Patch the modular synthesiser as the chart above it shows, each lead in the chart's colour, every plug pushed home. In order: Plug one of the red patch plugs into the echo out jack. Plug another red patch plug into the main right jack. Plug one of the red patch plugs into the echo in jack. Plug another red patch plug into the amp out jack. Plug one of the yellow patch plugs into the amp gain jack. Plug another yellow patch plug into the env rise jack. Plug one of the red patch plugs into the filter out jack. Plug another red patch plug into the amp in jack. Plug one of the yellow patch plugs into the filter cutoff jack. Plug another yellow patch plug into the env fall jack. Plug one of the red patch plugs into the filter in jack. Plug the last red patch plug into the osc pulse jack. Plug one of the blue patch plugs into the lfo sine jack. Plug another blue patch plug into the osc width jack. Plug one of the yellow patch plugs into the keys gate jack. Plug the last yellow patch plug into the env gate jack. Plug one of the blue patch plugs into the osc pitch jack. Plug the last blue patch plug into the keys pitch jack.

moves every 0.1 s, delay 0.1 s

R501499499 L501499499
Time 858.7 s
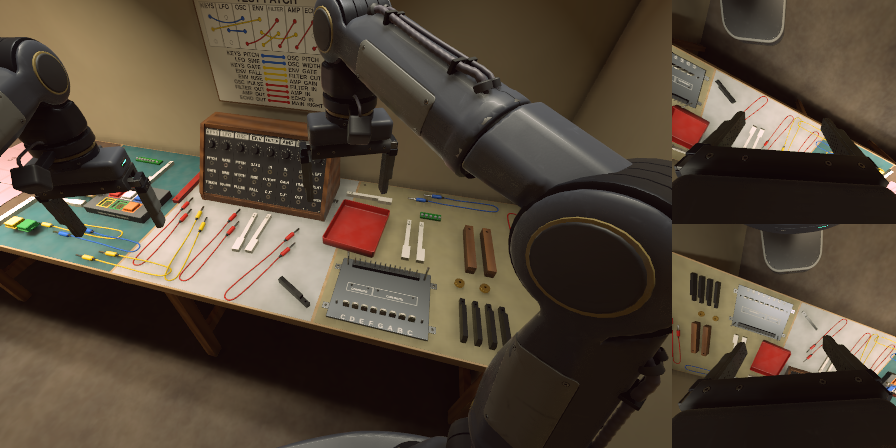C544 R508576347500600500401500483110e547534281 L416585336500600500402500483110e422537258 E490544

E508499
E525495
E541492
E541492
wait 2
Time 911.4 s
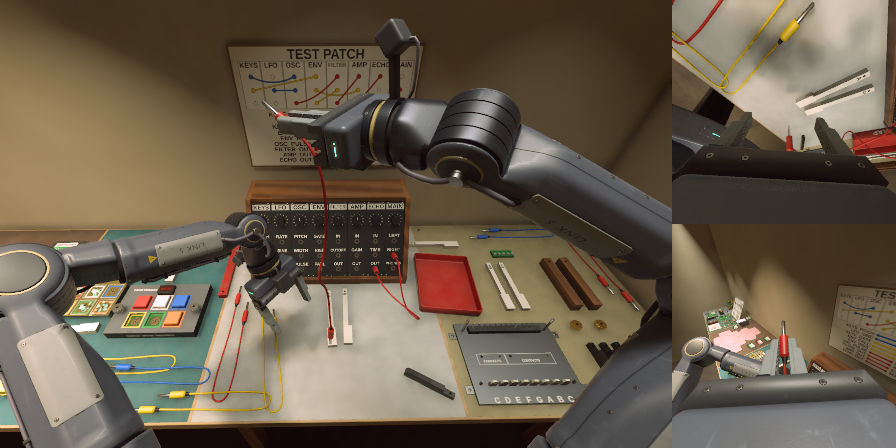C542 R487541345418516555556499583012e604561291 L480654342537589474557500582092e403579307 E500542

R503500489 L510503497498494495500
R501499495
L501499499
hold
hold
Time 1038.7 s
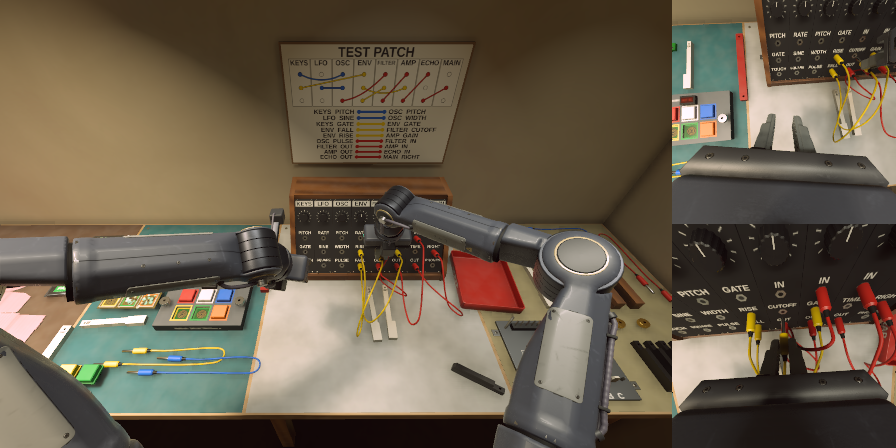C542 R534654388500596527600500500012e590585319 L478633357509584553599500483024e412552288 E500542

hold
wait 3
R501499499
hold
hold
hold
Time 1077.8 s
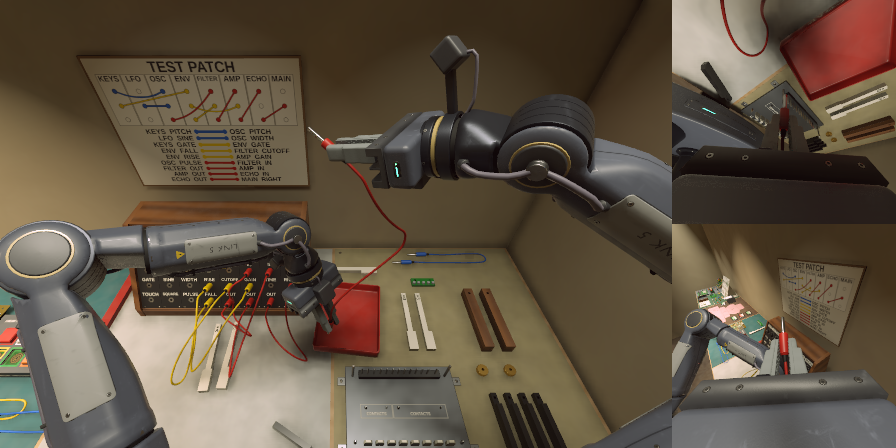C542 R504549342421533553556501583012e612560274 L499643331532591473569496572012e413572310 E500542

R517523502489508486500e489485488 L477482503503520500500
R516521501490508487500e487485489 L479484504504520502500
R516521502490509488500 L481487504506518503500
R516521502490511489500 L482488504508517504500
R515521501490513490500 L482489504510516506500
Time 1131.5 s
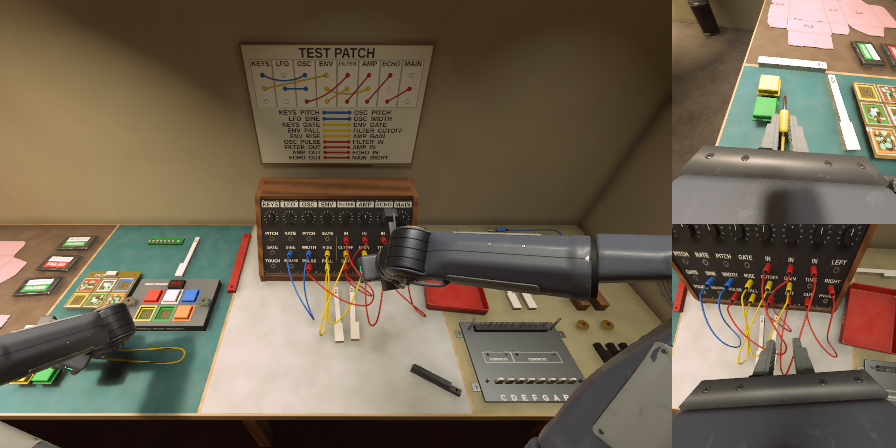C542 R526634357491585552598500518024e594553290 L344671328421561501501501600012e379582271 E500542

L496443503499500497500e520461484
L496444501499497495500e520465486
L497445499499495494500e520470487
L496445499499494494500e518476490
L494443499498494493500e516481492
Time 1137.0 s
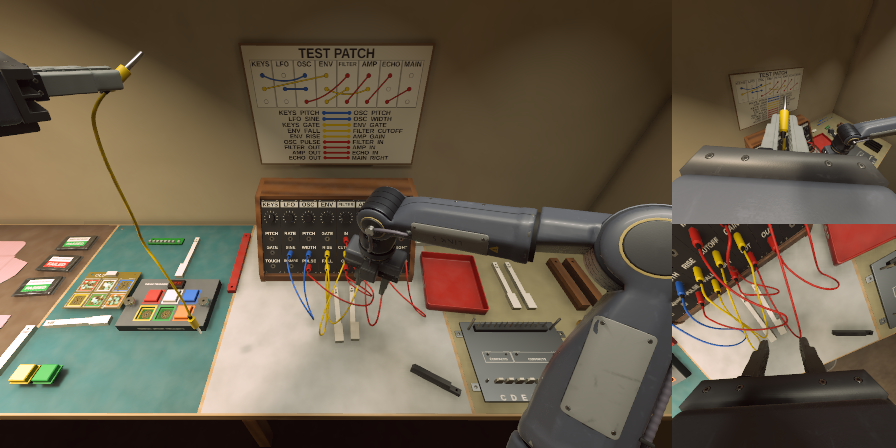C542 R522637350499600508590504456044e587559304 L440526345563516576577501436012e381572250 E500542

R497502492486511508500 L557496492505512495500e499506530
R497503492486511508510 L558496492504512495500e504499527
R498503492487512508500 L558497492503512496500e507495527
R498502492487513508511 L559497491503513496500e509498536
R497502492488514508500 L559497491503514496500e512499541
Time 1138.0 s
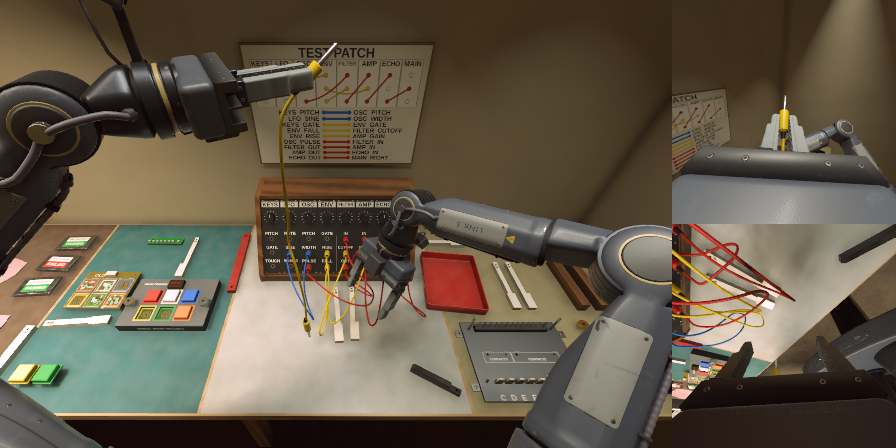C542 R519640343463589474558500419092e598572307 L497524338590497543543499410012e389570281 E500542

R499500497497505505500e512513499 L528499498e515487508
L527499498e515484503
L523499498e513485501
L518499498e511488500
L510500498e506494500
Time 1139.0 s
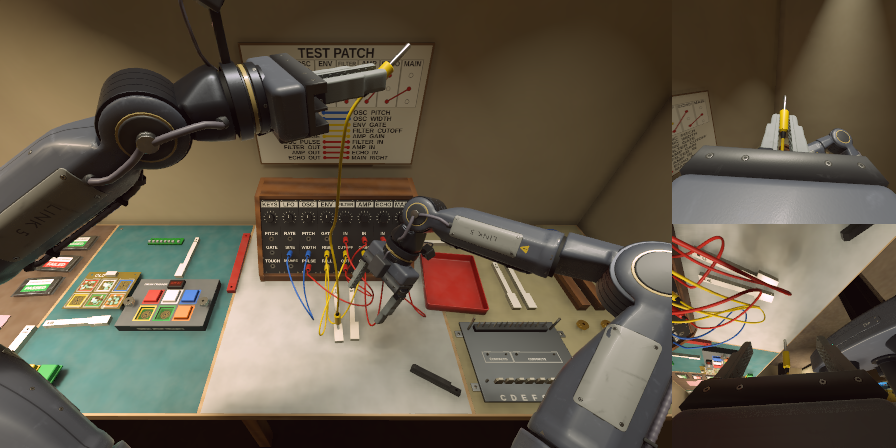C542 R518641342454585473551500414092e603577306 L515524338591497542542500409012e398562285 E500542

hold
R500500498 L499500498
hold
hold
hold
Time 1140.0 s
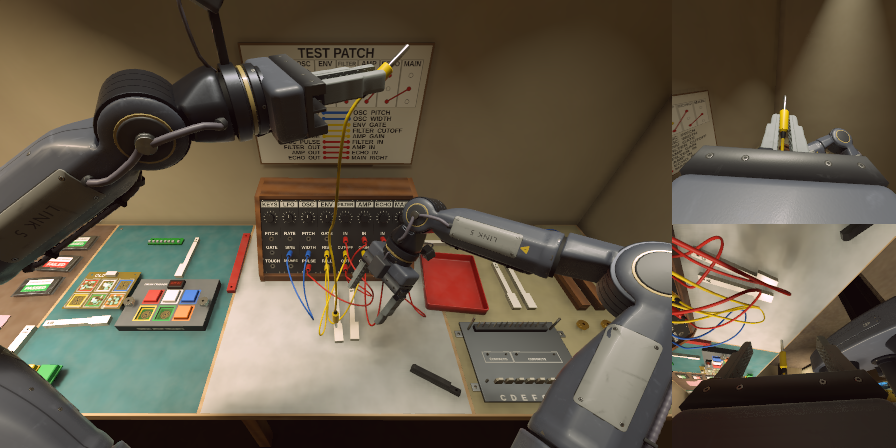C542 R518641341454585473551500414092e603577306 L515524338591497542542500409012e398562285 E500542

R475501485
R466502479
R466503479500500500478
R472502482
R481501488500501500460
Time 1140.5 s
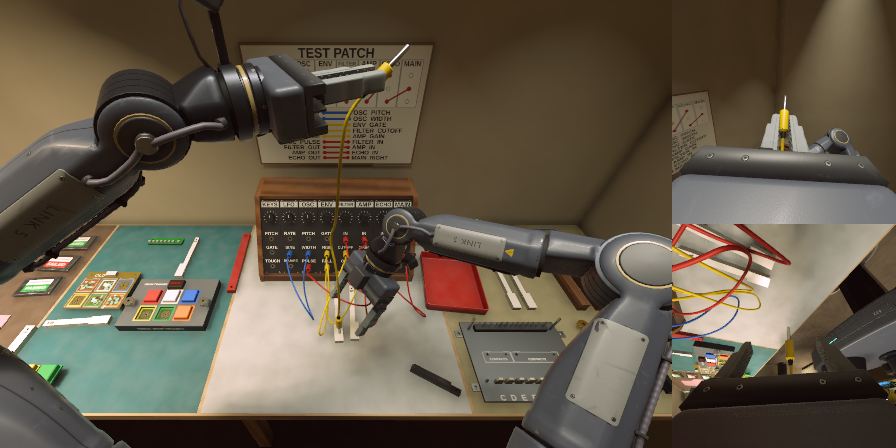C542 R506642334454585473551500414092e598575309 L515524338591497542542500409012e398562285 E500542

R488500492501501500463
R490499493501500500460
R491499493500500500471
R492499494500500501473
R494499496e498504504
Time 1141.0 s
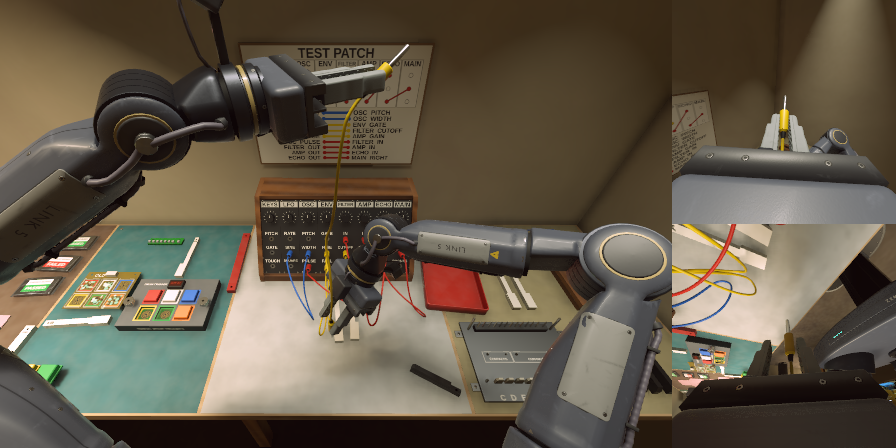C542 R499642330455585474550500413035e593574311 L515524338591497542542500409012e398562285 E500542

R496499497
R498499497
hold
hold
hold
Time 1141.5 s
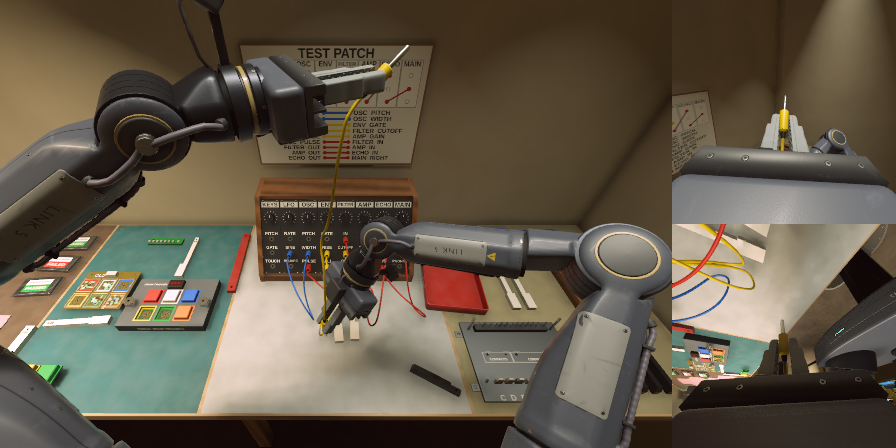C542 R497642329454585474550500413015e593574312 L515524338591497542542500409012e398562285 E500542

hold
R500500500500500500485
hold
hold
hold
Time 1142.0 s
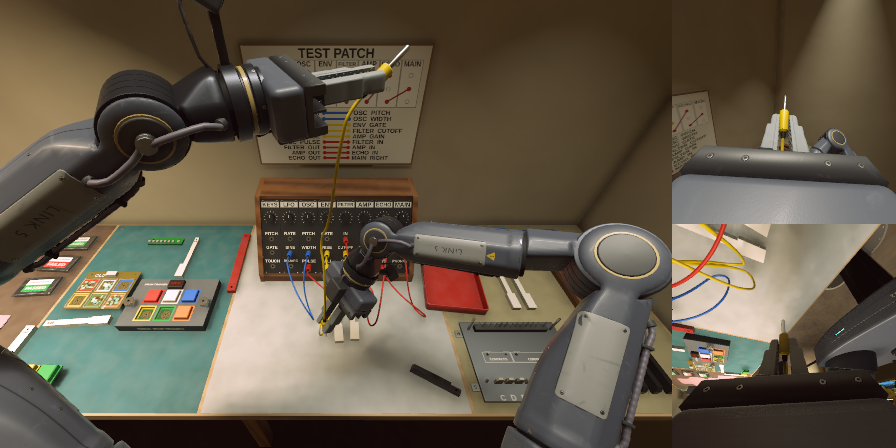C542 R497642329454585474550500413013e593575312 L515524338591497542542500409012e398562285 E500542

hold
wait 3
R499494507502496496500 L487511501498497504500
R498489515504492493500 L474522503496493508500
R496485522506489491500 L462531504495490511500e481504470
R496484525508487490500 L460536503494490512500e482505469
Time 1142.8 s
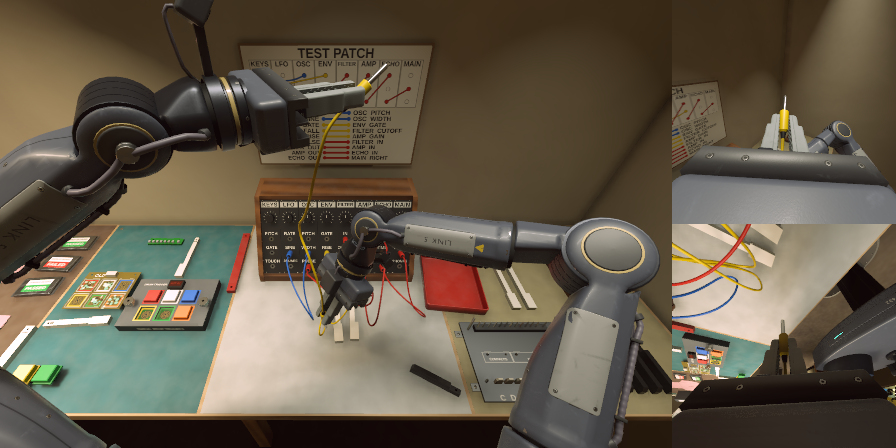C542 R496639333461588474556500417012e589574314 L507530339588505548548500412012e395563281 E500542

R497483526509487489500 L462538504492491514500
R497484526509487490500 L463538505490493514500
R498485526509487491500 L465536506489494514500
R499487526510487491500 L468536506489495514500
R499487527511487491500 L469537506488495514500e498500491
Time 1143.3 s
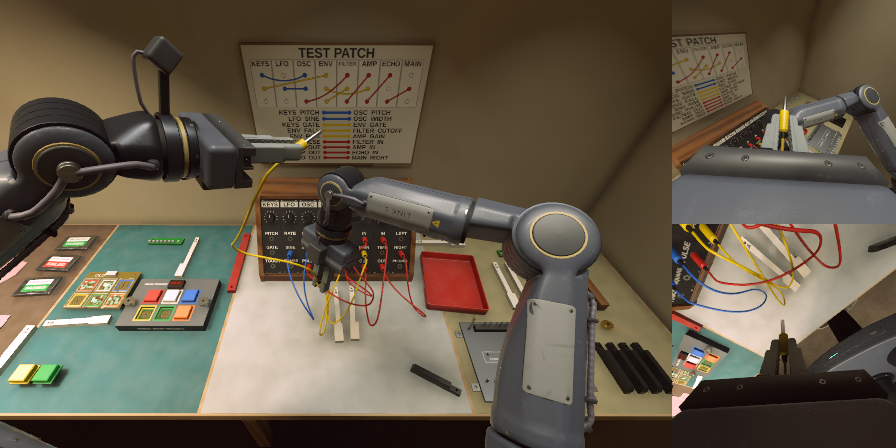C542 R495631348484597481575500433012e574571319 L488550342575534556560499420012e387566269 E500542

R499489526511487492500 L470536505487495513500e500497491
R500489526512487493500 L470537506487494513500e501496492
R501490527512487493500 L471539506487493512500e501496493
R502493527512487494500 L471541507488491510500e501495490
R502494528512486494500 L470543507489488509500
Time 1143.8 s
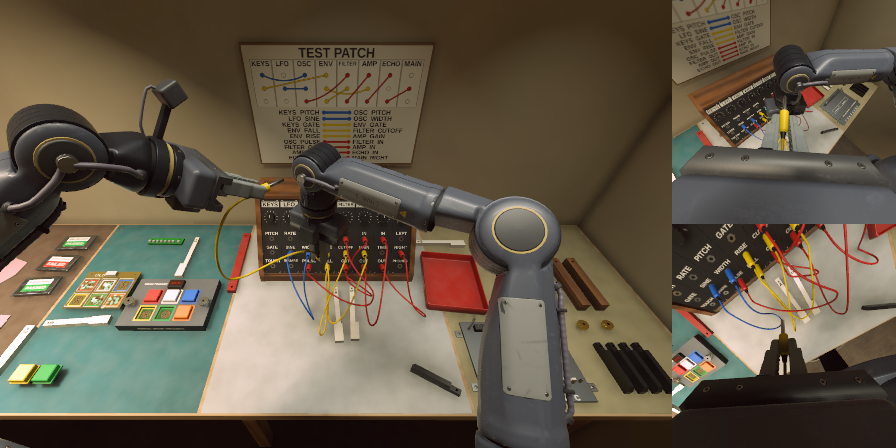C542 R494626362500600499588500453012e562569320 L472570346559561552569496427012e387566265 E500542

R502496528513487495500 L472543507492485508500
R502497529513487495500 L473543507495483506500
R503500530513487496500 L475541507497482505500
R503503530513486497500 L476539507498482504500
R504506531514486498500 L477541508498482504500e516481484
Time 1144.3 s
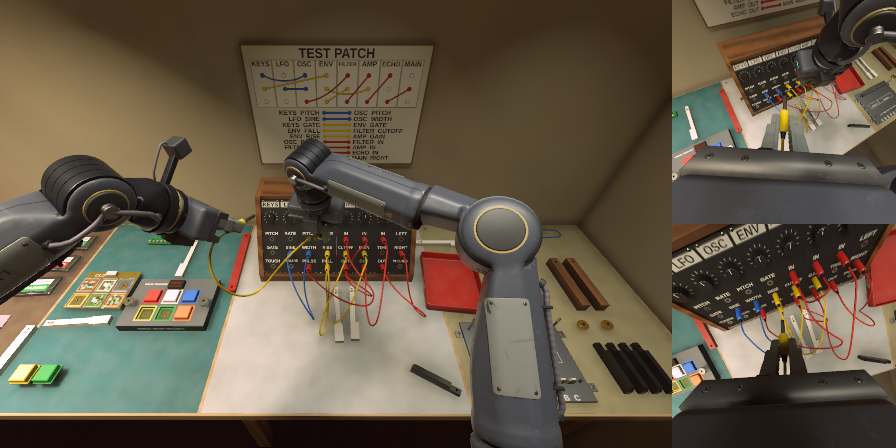C542 R495625378506597522597500475012e557570321 L457593351536573558587497450012e388563256 E500542

R504507530514487498500 L478541508497483504500
R505512528513487499500 L477544508494484504500
R504520523512488499500 L477545508490486504500
R503534509509492500500 L480541508490489503500
R502542495504496500500 L485530506492492503500
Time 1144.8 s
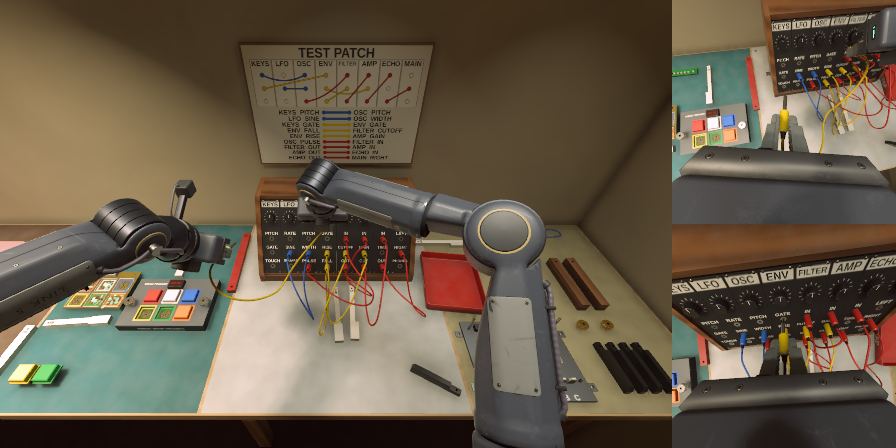C542 R497633392501589545600499498012e560572322 L444616355514582556597499477012e397553255 E500542

R502539496 L491517502495495502500
R500529504 L497505499
R501516505e499513507
R501505501
R501499499501500501500
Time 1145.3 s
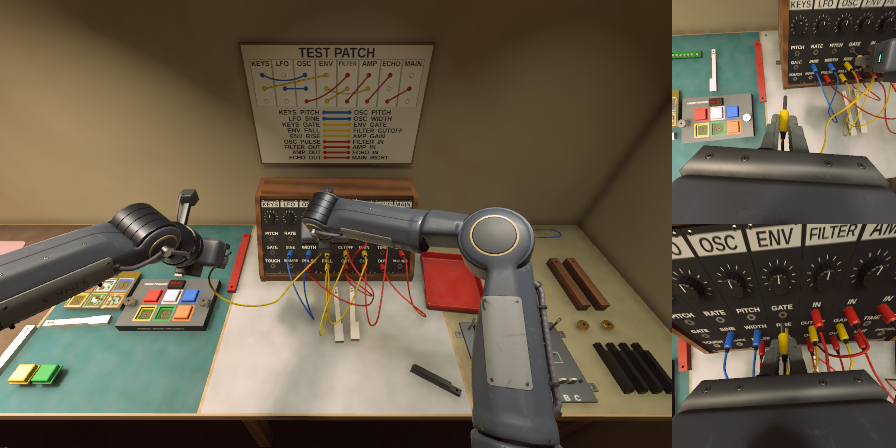C542 R497649393500589546600499500012e562578325 L441623357509585552599500483012e399552260 E500542

hold
hold
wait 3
R501498500 L502498499
hold
R501499499 L501499499
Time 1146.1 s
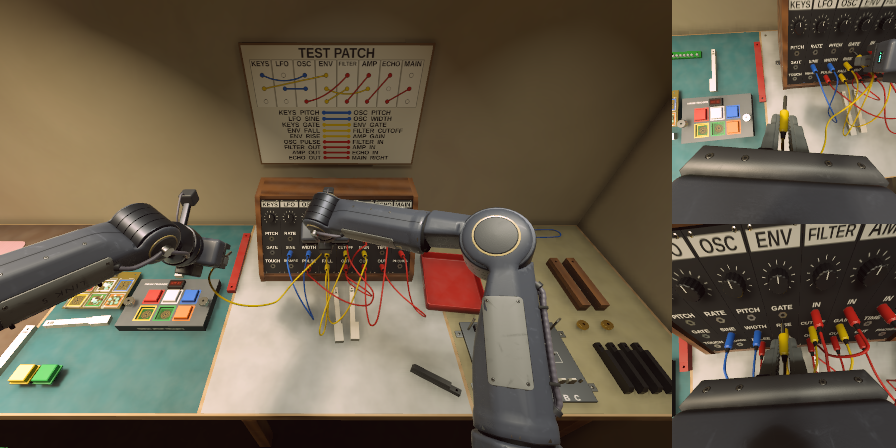C542 R497648393500588547600500500012e562579325 L441623357509585552598500483012e399552260 E500542

hold
hold
R502502504
R502505508499500499500
R501506510
R500505508500500500500
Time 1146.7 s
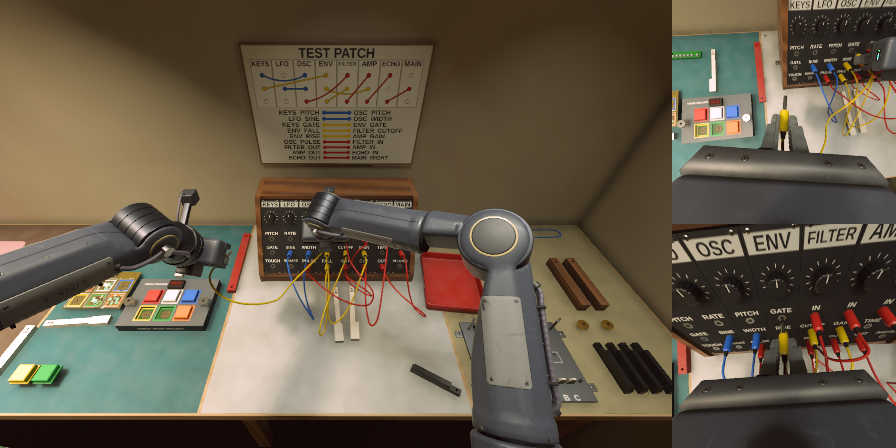C542 R497650395500589546600500500012e561580326 L441623357509585552598500483012e399552260 E500542

R501503505
hold
hold
R501503506
R501508514
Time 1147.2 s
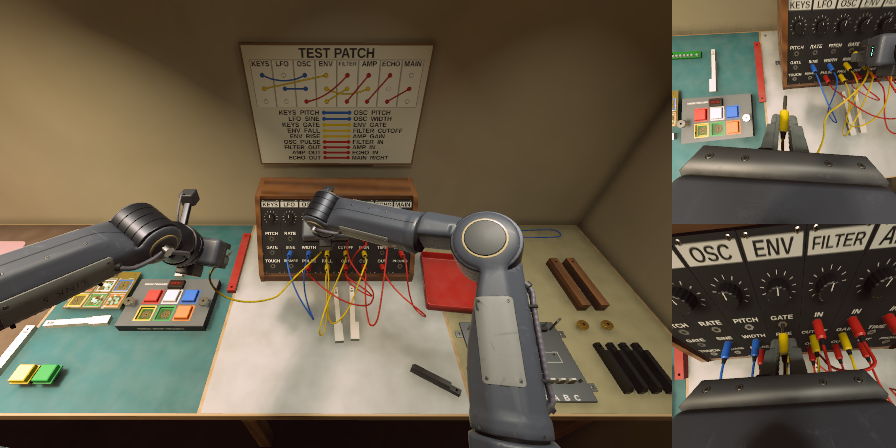C542 R497651397500589546600500500012e560582327 L441623357509585552598500483012e399552260 E500542

R501510518
R501510519
R502509515
hold
R502503504
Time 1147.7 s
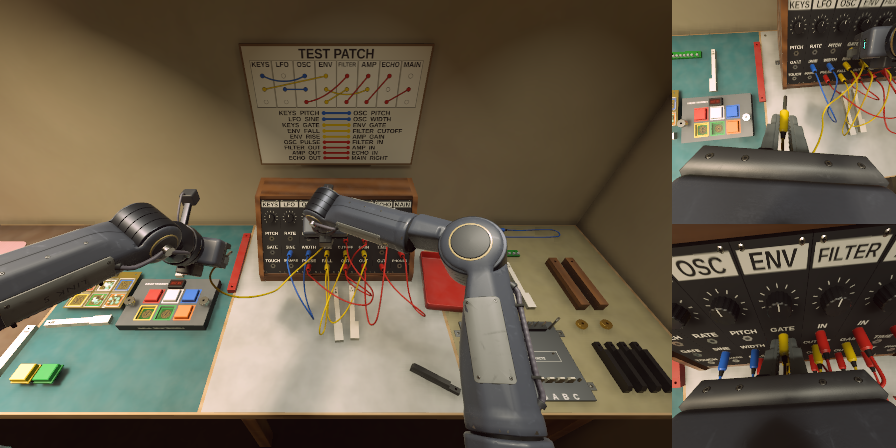C542 R497654403501589545600499500012e557586330 L441623357509585552598500483012e398552262 E500542

R502501500
hold
R501500500
hold
hold
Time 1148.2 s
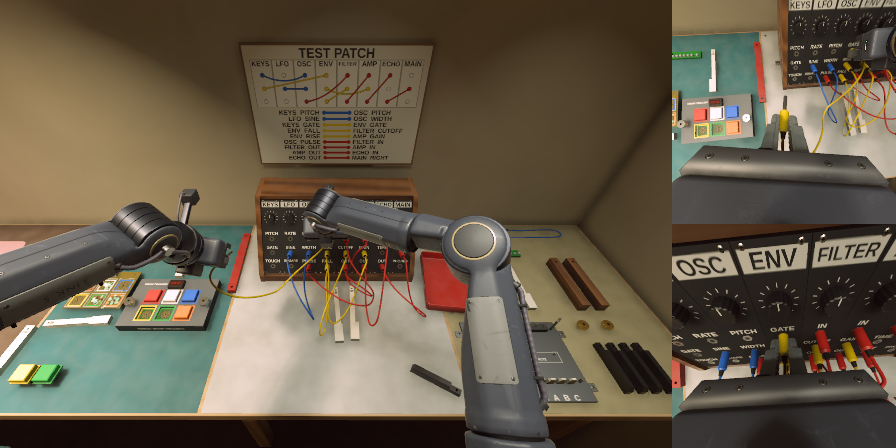C542 R497654402500589545600500500012e558585329 L441623357509585552598500483012e399552261 E500542

R501500500501500500512
hold
hold
hold
R501497498 L502500500
R501486492 L507504511498498500500
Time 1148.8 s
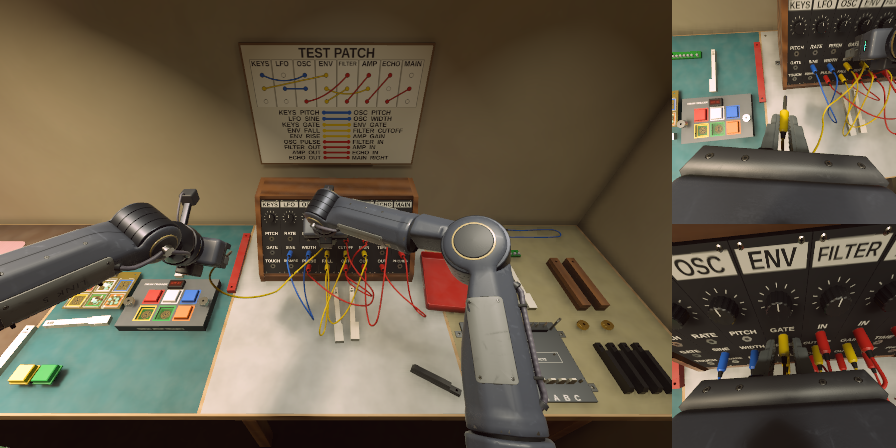C542 R497654402500589546600499500024e558585328 L441623357509585552598500483012e399552260 E500542

R501473485 L513509524496496500500
R503465477 L518513535495495501500
R506464469501499500500 L520515540495494501500
R511471461502497500500 L522517542494494501500
R516481456502495500500 L522518540494493501500
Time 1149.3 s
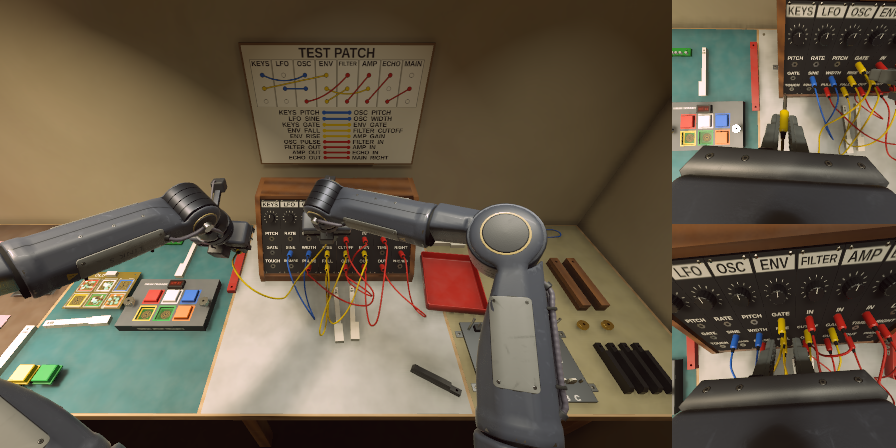C542 R499639391500588547600500501024e563575323 L449629373505589545600500491012e399559282 E500542

R519489453502494500500 L521524536495493501500
R520493452502494500500e533480475 L519530528496494500500
R521495451502493500500 L512540511497497500500e508525528
R520496454502494501500 L505543495499499500500e499519514
R517496460502495501500 L500538496e497517510
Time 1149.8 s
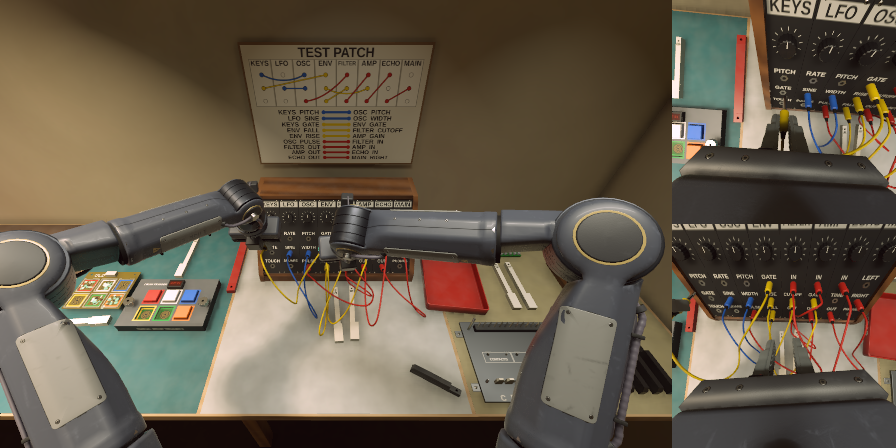C542 R508635367494586551599499512024e579562309 L457646386500593537600500499012e407572305 E500542

R513497468501496500500 L500529504
R507499482 L500516506
L500506503
hold
hold
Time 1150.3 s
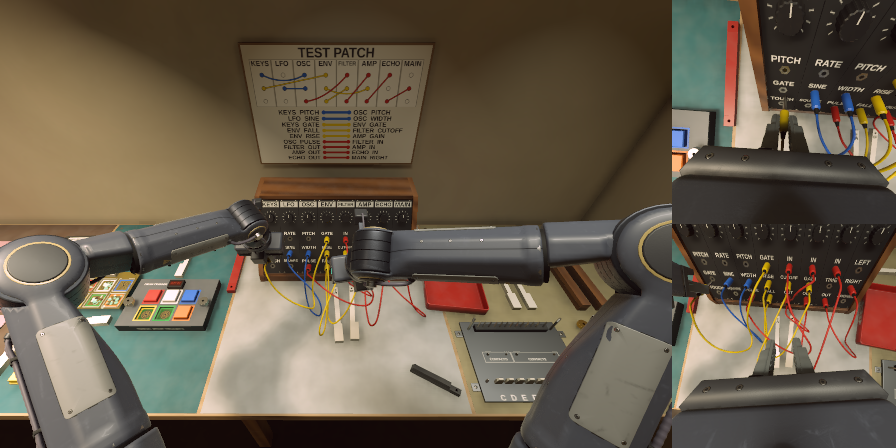C542 R512634357491585552599500517024e586556300 L457656387500593538600500500012e407578309 E500542

R501499499 L499501502
L498503506
L498505508
L499504508501499500500
L500504508
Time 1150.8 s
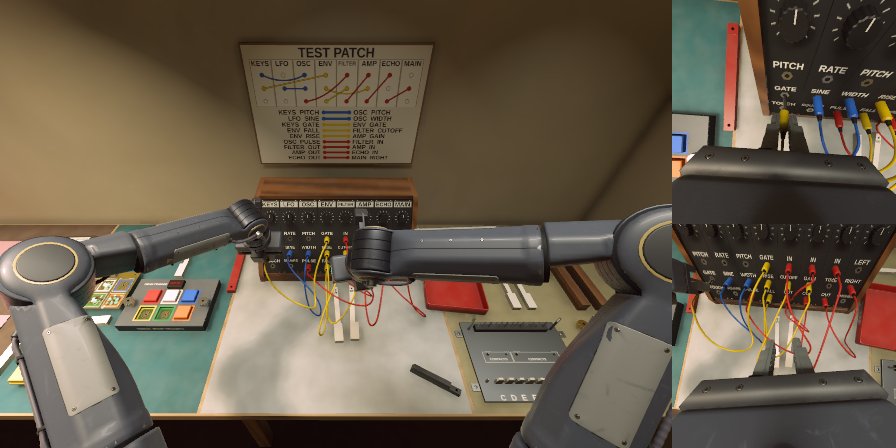C542 R513634357491585552599500517024e586556300 L456658390500593537600500500012e407580311 E500542

L500505509
L500503504
hold
L500501501
hold
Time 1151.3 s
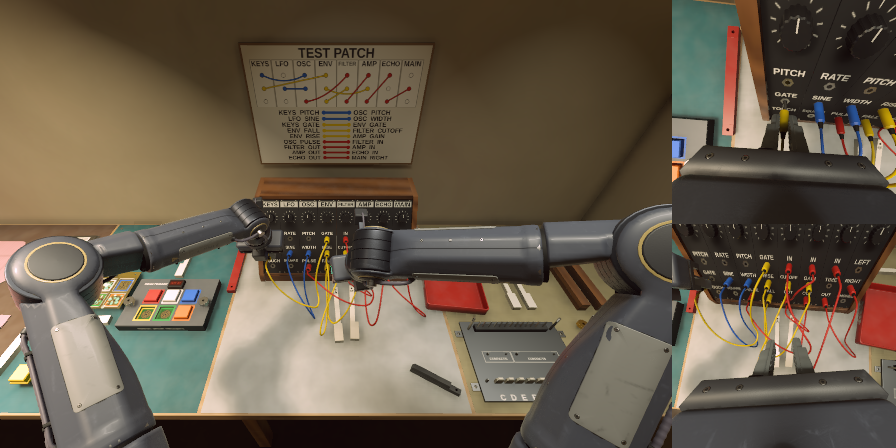C542 R513634357492585552599500517024e586556300 L456659393500592538600500501012e408581313 E500542

hold
hold
hold
hold
hold
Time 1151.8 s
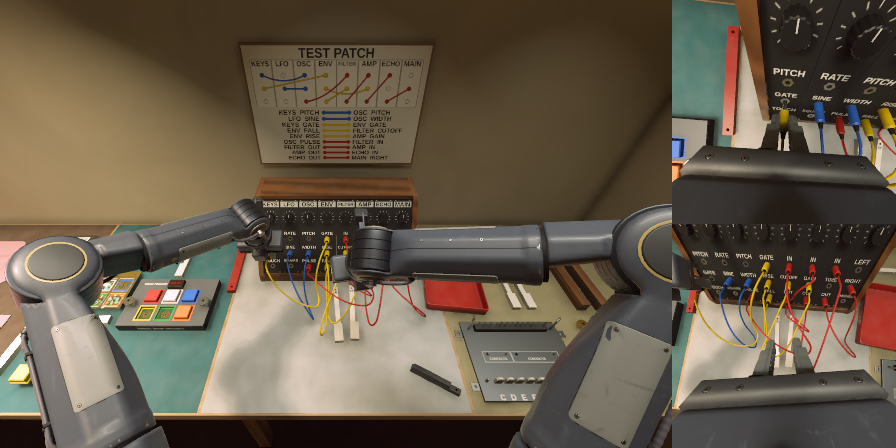C542 R513634357492585552599500517024e586556300 L456659393500593538600500501012e408581313 E500542

L500505508
L500509515
L500511519
L500512520
L500509514
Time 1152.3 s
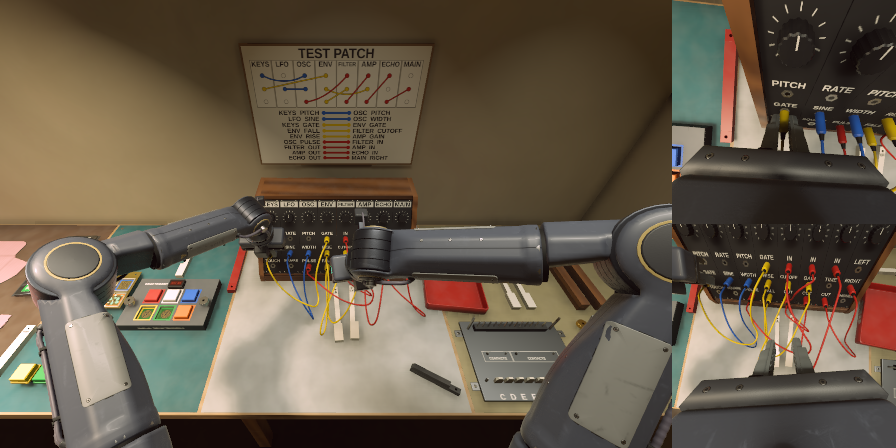C542 R513634357492585552599500517024e586556301 L456661398500593537600500501012e410585316 E500542

hold
L500505507
L500503503
L500503502
hold
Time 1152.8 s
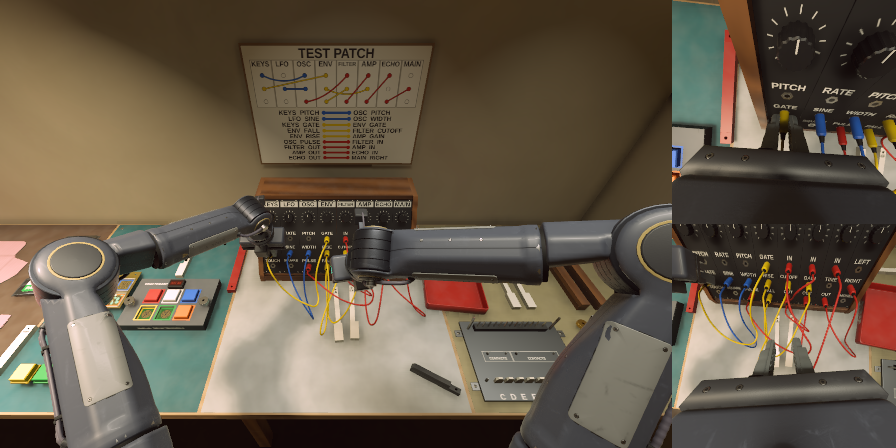C542 R513634357492585552599500517024e586556301 L456661397499593537600500501012e411585316 E500542

hold
L501503503501500500512
hold
hold
hold
L500496498
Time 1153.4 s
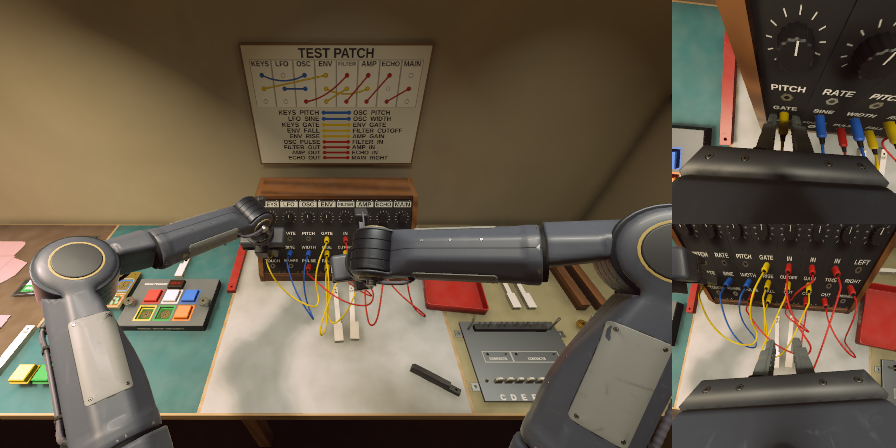C542 R513634357492585552599500517024e586556300 L456662398499593537600500501024e411585316 E500542

L500482492
L500468486501501500500
L500458480500502499500
L498455475499503499500
L493459468497506498500e483479472
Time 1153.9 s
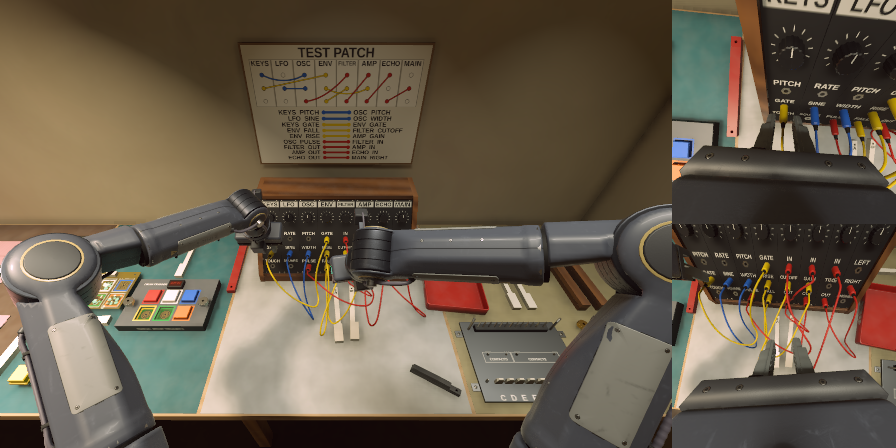C542 R513634357491585552599500517024e586556300 L456651393500593538600500499024e409578311 E500542

L489466461497509498500e478481466
L488474455500509499500e479478459
L492479451504507500500e484473452
L498480450509502501500e493467447
L505479451511498501500
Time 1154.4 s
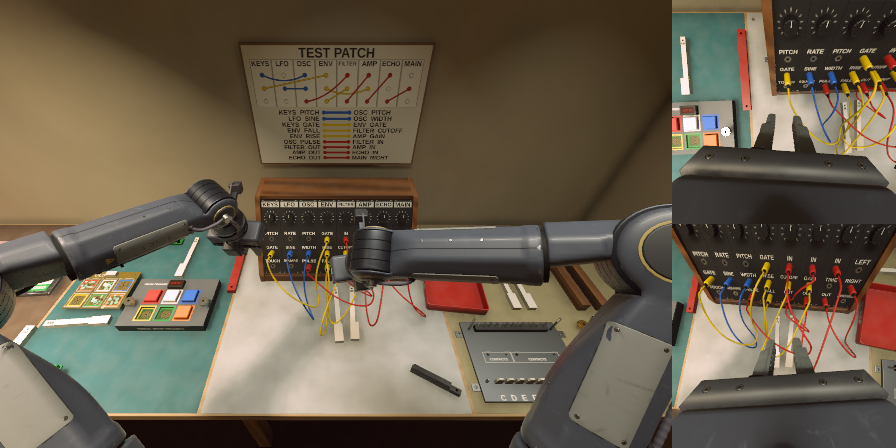C542 R513634357491585552599500517024e586556300 L452635373507592538599498487024e400565291 E500542

L511478453509500500500
L513478454507503499500
L512481460505504499500
L511485469503503499500e520479459
L507491482e512490478
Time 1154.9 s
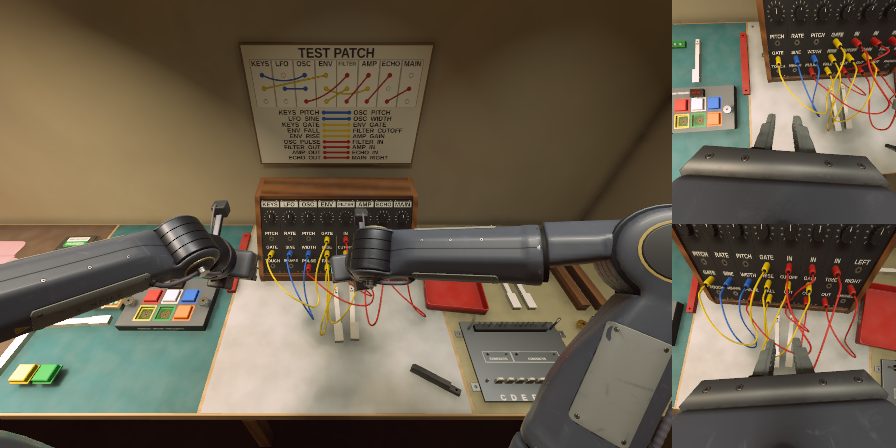C542 R513634357492585552599500517024e586556300 L456624349508585552599501485024e407546261 E500542

L502497494500501500500
hold
hold
hold
hold
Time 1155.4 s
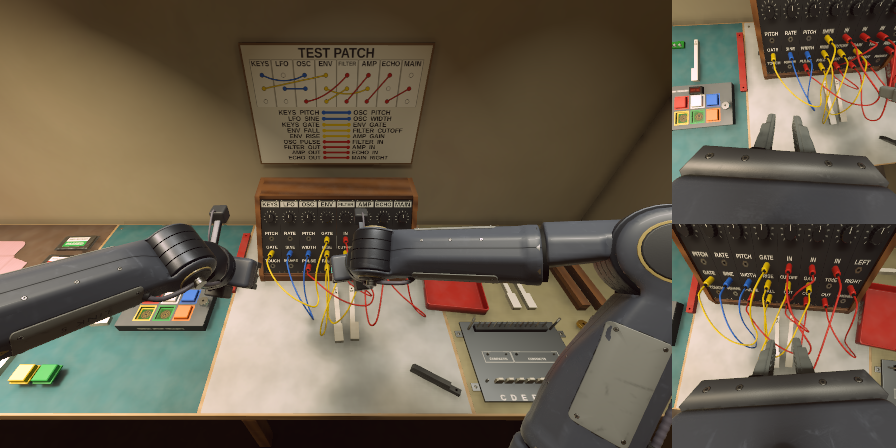C542 R513634357492585552599500517024e586556300 L458622345509585552599501483024e410543256 E500542

B501498500
B503491500
L501499499 B506480500
B510470500
B513461500
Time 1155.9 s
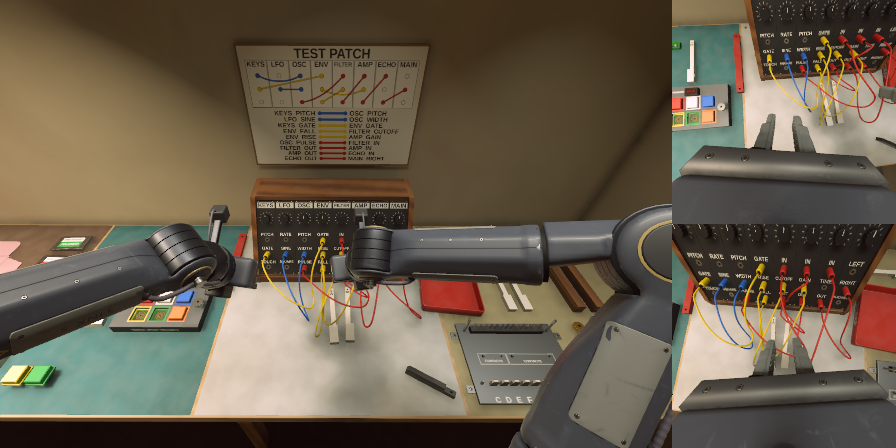C542 R513634357492585552599499517024e587556301 L458622345509585552599500483024e411543256 E500542

B516452501
B518445501
L502499499 B520441500
B521437500
B522434500
